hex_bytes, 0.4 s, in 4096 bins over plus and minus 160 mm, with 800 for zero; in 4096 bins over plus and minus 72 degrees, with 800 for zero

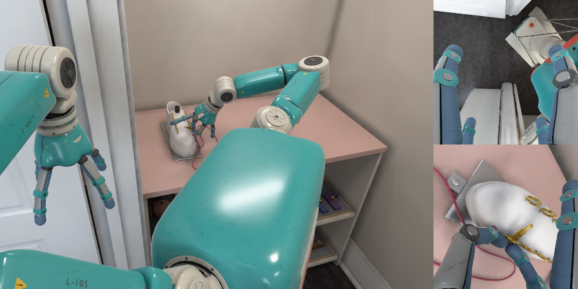R -55 679 1071, -50 85 14, -17 -26 95, 1, tips 0 -6 111, 86 0 117, 0 9 112, -85 0 117. L -224 408 440, 1 100 0, 39 0 92, 126, tips 0 73 123, 73 0 123, 0 -73 123, -73 0 123. Base. Camera 761, 3 57 82, 100 -5 0

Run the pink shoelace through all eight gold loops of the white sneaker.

800800800800800800DBB8007698188658007AA80089A82D76E8007A2800800800800800800000800800800800800800800800800800800800800800800
